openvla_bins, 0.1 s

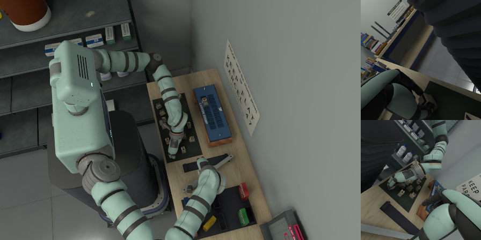R 85 202 1178, 4 45 89, -16 -88 45, 60, tips 13 -11 103, 13 88 104, 5 36 63. L -33 159 1381, 4 45 89, 16 -88 44, 7, tips 13 -25 104, 13 -52 105, 5 -37 61. Base. Camera 1321, -4 -45 -89

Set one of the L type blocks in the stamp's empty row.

128 128 128 128 128 128 190 128 128 128 128 128 128 128 128 128 128 126 125 128 128 128 0 128 127 127 128 128 128 128 128 127 128 128 128
